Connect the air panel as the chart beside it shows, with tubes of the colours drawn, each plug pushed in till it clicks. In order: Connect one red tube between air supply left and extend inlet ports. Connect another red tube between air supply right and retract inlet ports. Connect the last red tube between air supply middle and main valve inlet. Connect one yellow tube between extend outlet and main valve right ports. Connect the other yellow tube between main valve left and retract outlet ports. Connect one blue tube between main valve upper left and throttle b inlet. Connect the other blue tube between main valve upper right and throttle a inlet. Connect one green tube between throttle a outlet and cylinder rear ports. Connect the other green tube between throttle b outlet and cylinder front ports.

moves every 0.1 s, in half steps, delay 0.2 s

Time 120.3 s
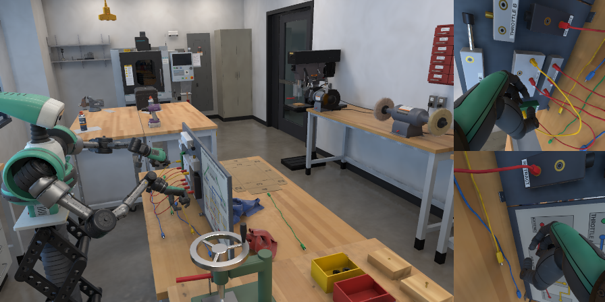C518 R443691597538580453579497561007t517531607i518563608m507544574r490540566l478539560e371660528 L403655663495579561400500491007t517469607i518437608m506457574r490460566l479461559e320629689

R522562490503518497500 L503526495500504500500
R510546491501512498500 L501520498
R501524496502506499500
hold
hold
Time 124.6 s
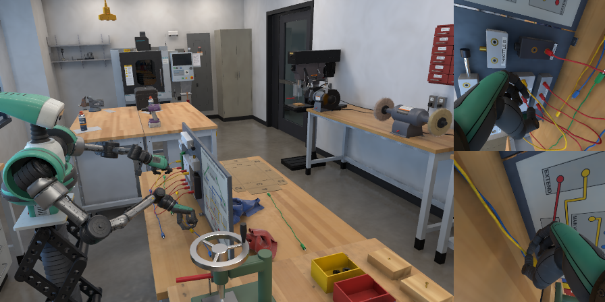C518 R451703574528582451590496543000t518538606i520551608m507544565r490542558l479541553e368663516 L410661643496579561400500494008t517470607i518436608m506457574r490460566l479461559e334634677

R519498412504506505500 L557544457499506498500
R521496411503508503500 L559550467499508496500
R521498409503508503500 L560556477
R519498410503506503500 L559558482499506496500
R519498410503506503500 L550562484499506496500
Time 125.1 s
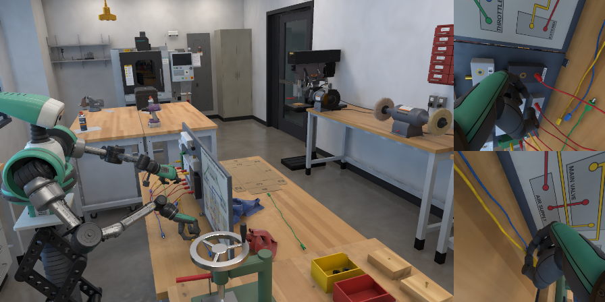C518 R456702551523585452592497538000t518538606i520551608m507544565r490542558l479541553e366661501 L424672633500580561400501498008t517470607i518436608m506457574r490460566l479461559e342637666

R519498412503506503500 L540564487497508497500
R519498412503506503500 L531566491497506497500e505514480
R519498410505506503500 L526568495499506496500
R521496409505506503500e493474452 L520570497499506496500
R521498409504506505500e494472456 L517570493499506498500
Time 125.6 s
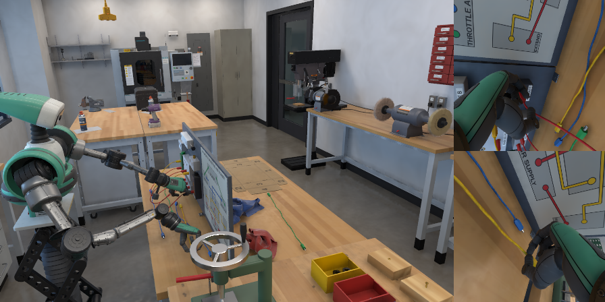C518 R460702529518587454594498533000t518538606i520551608m507544565r490542558l479541553e363657488 L434688629504580560400503502008t517470607i518436608m506457574r490460566l479461559e345641658

R519496412504506505500 L515566496499506498500
R518498414503508503500 L515564494
R515498427502506501500 L512550499498504499500
R510498445502504501500 L510536497
R507498471 L504520499499502498500
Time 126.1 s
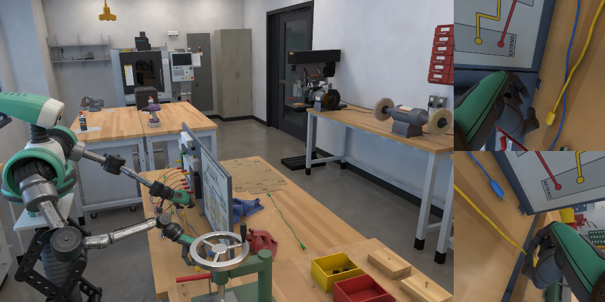C518 R464702506513589456596500528000t518538606i520551608m507544565r490542558l479541553e362651479 L439705628507581559400504506008t517470607i518436608m506457574r490460566l479461559e345646652

hold
R500500500
hold
hold
hold
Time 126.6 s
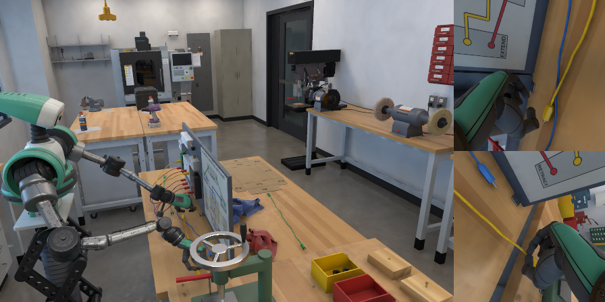C518 R465701504513589456596500528000t518538606i520551608m507544565r490542558l479541553e361650478 L439706628508581559400505507008t517470607i518436608m506457574r490460566l479461559e345647651

hold
R498500501 L498498501
hold
R498498501
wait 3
L494502502494492500500t500503500i499497500
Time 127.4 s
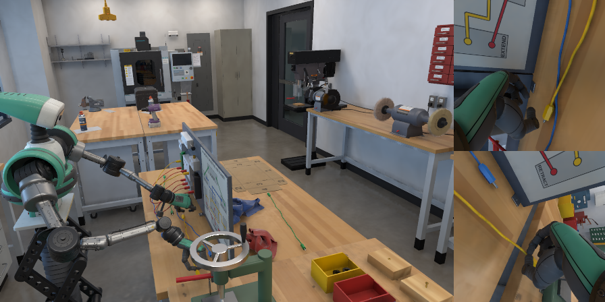C518 R465701504513589456596500528000t518538606i520551608m507544565r490542558l479541553e361650478 L439706628508581559400505507008t517470607i518436608m506457574r490460566l479461559e344647652

L490504503488484501500
L485508504482474503500
L481510505480470503500
L481512505478470504500
L485512506482474503500
L488514503488482501500
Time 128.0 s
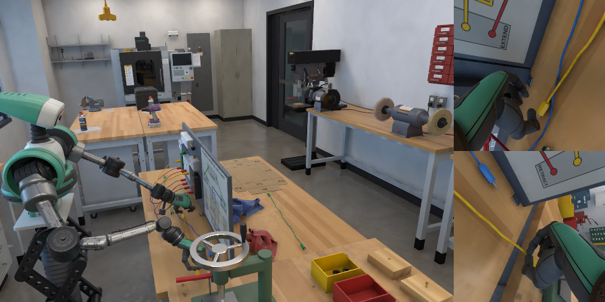C518 R465701504513589456596500528000t518538606i520551608m507544565r490542558l479541553e361650478 L435708628497587549401503488013t517473607i517433608m506457574r490460566l479461559e344649650

L492518502494490502500
L496522501
L500524500
L500518500
hold
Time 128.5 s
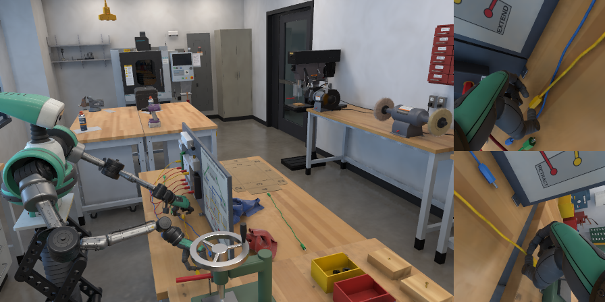C518 R465701504513589456596500528000t518538606i520551608m507544565r490542558l479541553e361650478 L433713629490591541403500477013t517473607i517433608m506457574r490460566l479461559e343650648

hold
Lt500497500i500503500
Lt500495500i501505500
Li501505500
Li501505500
Li500505500
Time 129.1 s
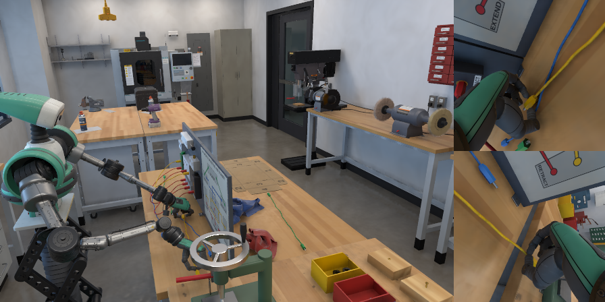C518 R465701504513589456596500528000t518538606i520551608m507544565r490542558l479541553e361650478 L433715629490591541403500477008t517469607i518436608m506457574r490460566l479461559e343651648

Lt500499500i500505500
Lt500498500i500505500
Lt500500499i500502499
Lt501496498i501505497m500500498r500500499l500500499
Lt501493496i502508495m500500497r500500497l500500497
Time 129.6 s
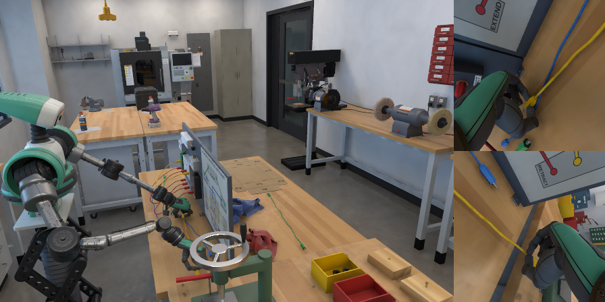C518 R465701504513589456596500528000t518538606i520551608m507544565r490542558l479541553e361650478 L433714629490591541403500477004t517468607i518441609m506457574r490460566l479461559e343651648

Lt501491496i502509495m500500497
Lm500500497r500500497
Lm500500497r500500497l501499498
R500500500 Lm500500497l501499498
Lm500500497r500500497l501499498
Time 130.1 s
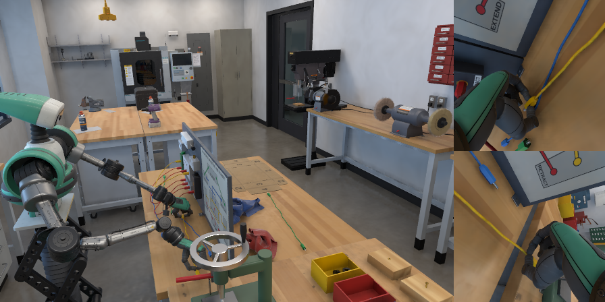C518 R465701504513589456596500528000t518538606i520551608m507544565r490542558l479541553e361650478 L433714629490591541403500477003t518468607i519441608m506457569r490460562l479460556e343651648

Lm500500497r500500497l500500498
hold
Lm500500497r500499497l500500498
L500498500
L500490500
L500478500m500499498r499499499l500499499e503490512
L500462500e504486515
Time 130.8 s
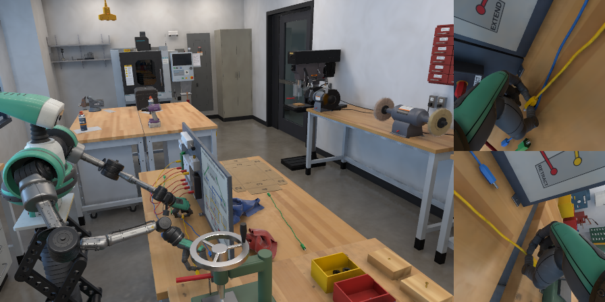C518 R465701504513589456596500528000t518538606i520551608m507544565r490542558l479541553e361650478 L433714629490591541403500477004t518468607i519441608m506456564r490459557l479460552e343651648

L500452500e505484517
L500450500r500498499l500499499
L498456501
L500470500
hold
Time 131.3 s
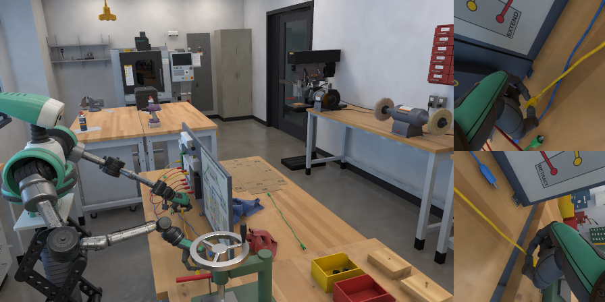C518 R465701504513589456596500528000t518538606i520551608m507544565r490542558l479541553e361650478 L433705629490591541403500477004t518468607i519441608m506455563r490458556l478458551e344647652

hold
L498500501
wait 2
L485506490500494500500
L471512477500490500500
L459516466499488498500
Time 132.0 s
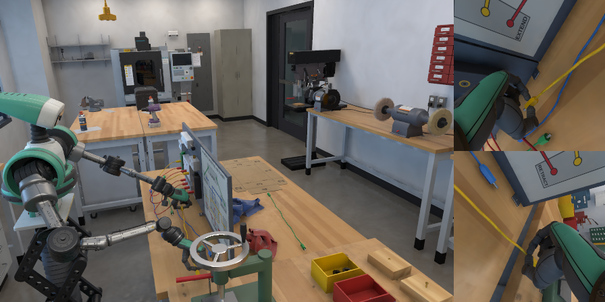C518 R465701504513589456596500528000t518538606i520551608m507544565r490542558l479541553e361650478 L433702629490591541403500477004t518468607i519441608m506455563r490457556l478458551e344647652

L457516464499486498500
L455524465500486500500
L461528471501488502500
L476534482501492502500
L492534494
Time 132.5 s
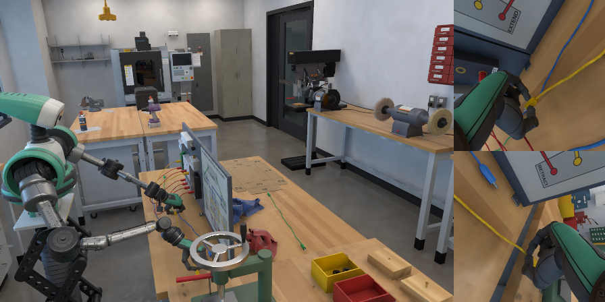C518 R465701504513589456596500528000t518538606i520551608m507544565r490542558l479541553e361650478 L422707621486591539406500466004t518468607i519441608m506455563r490457556l478458551e341652649

L499530498
L500524500t501493497i501507497
L500514500t500498499i500502499
Lt500501500i500499500
Lt500502500i500498500
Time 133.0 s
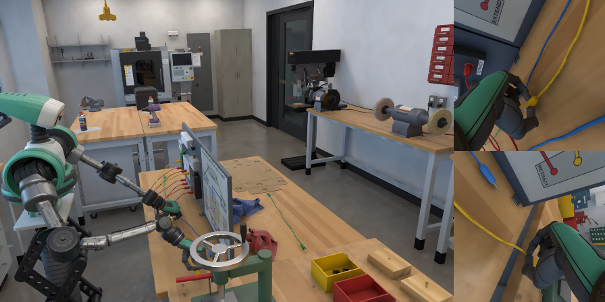C518 R465701504513589456596500528000t518538606i520551608m507544565r490542558l479541553e361650478 L420714619485591539407500464004t518468607i519442609m506455563r490457556l478458551e340655646

Lt500503500i500497500
Lt500503500i500497500
Lt500505500i499493500m500501502r500501502l500501501
Li499493500m500501506r500502504l500502504
Lm500502507r500501503l501502506
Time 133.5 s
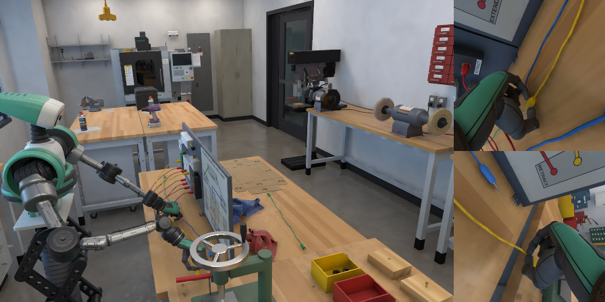C518 R465701504513589456596500528000t518538606i520551608m507544565r490542558l479541553e361650478 L420715619485591539407500464009t518471607i519438608m506455563r490457556l478458551e340655646

Li499498499m500501507r500501506l500501504
Lm500500506l500500502
Lm500499504r500500504l500500502
L498498501r500500502
L498486501r500500502e504492507
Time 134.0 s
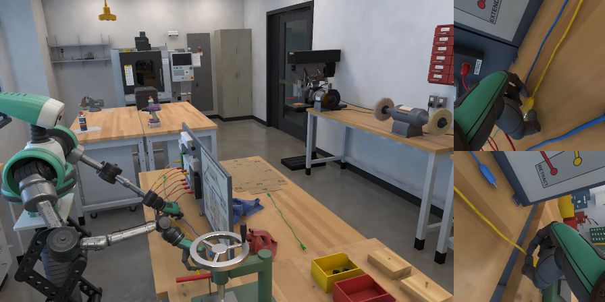C518 R465701504513589456596500528000t518538606i520551608m507544565r490542558l479541553e361650478 L420715619485591539407500464014t518474607i517432608m506457573r490459563l478460556e340655646

L500474500l501500501
L503470495504500499500l501500501
L503474489508500500500r500501501
L507480479517500502500l500501501
L510484475522498504500t500497499i500503500
